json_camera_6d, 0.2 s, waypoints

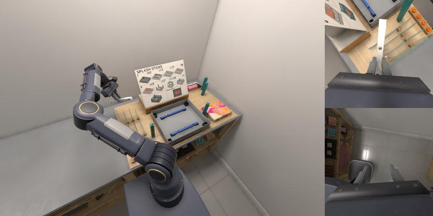R 499 476 199, 20 54 82, 64 56 -52, 60. L -296 -60 751, 39 65 65, -25 76 -61, 15. Base. Head 65 47. Camera 731, 0 -68 -73
{"right": {"position": [0.499, 0.476, 0.199], "rotation": [0.738, -0.632, 0.236, 0.645, 0.559, -0.522], "gripper": 0.060}, "left": {"position": [-0.296, -0.060, 0.751], "rotation": [0.888, -0.075, -0.454, -0.247, 0.755, -0.607], "gripper": 0.015}, "base": [0.000, 0.000, 0.000], "head": [1.135, 0.820]}

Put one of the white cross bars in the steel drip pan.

{"right": {"position": [0.499, 0.476, 0.199], "rotation": [0.739, -0.631, 0.236, 0.645, 0.560, -0.521], "gripper": 0.060}, "left": {"position": [-0.271, -0.050, 0.724], "rotation": [0.828, -0.008, -0.560, -0.391, 0.708, -0.589], "gripper": 0.000}, "base": [0.000, 0.000, 0.000], "head": [1.135, 0.820]}
